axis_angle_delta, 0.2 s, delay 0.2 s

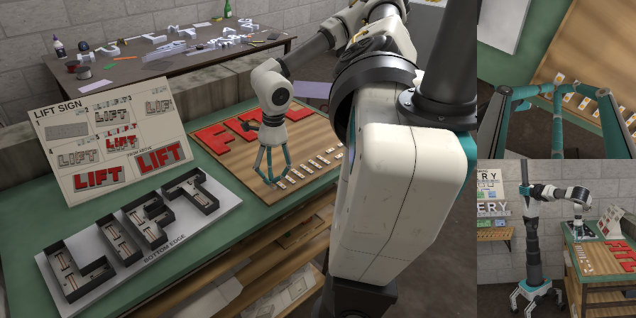R 220 -376 909, 0 0 -100, -62 -78 0, 4, tips 0 -11 199, 5 5 198, -5 5 198. Base. Camera 98 352 1549, 23 -76 -60, -96 -27 -3

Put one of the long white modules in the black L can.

position: 2.3 2.0 2.5; gripper: 0.0; thumb: 0.0 0.8 -0.2; index: -0.5 -0.5 -0.2; middle: 0.5 -0.5 -0.2
base: 0.0 0.0 0.0
